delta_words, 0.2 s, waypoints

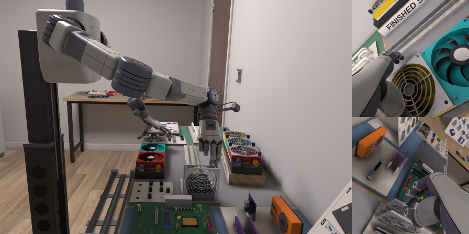R 139 341 840, 0 100 2, 4 2 -100, 6, tips 15 38 123, 23 59 124, 6 59 124, -10 40 60, -21 39 54. L -100 441 1329, -3 100 1, -100 -3 1, 96, tips 15 36 107, 21 -129 108, 4 -129 109, -13 -130 106, -30 -122 87. Base. Camera 1299, 1 22 97, 100 -3 0

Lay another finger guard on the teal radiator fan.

R right 1 up 1 near 11 tipaway 1 open 7t500495501i500501500m500502501r500499503l501499502 L right 0t500499500i500500500m500499500r500500500l500498497 B500500500
